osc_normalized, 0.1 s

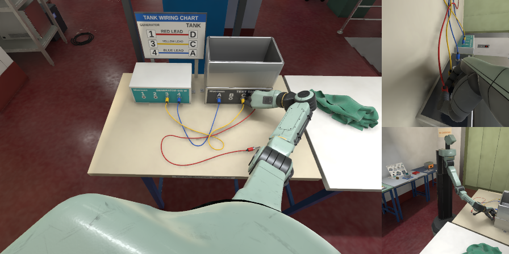R 798 212 48, 62 46 -64, -61 79 -3, 2, tips 23 40 128, 24 69 131, 8 53 77, -13 51 67. Base. Head 39 55. Camera 86 46 742, 45 37 -81, 63 -78 0

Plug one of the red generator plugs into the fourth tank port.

[-0.006, -0.006, 0.000, 0.000, 0.000, 0.000, 1.00, 0.000, 0.000, 0.000, 0.000, 0.000, 0.000, 0.000, 0.000, 0.000, 0.000, 0.000, 0.000, 0.000, 0.000, 0.000, 0.000, 0.000]
